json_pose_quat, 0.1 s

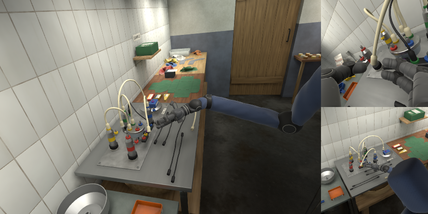R 850 -554 146, 96 23 -18, 7 -78 -62, 32, tips 0 -28 158, 15 26 160, -15 26 159. Base. Camera 883 288 701, -8 -88 -47, -98 15 -12
{"arm": {"position": [0.850, -0.554, 0.146], "rotation": [0.283, -0.749, 0.171, -0.575], "gripper": 0.032, "thumb": [0.000, -0.028, 0.158], "index": [0.015, 0.026, 0.160], "middle": [-0.015, 0.026, 0.159]}, "base": [0.000, 0.000, 0.000]}

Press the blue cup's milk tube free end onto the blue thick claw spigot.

{"arm": {"position": [0.871, -0.553, 0.146], "rotation": [0.281, -0.740, 0.181, -0.584], "thumb": [0.000, -0.028, 0.159], "middle": [-0.015, 0.026, 0.160]}}
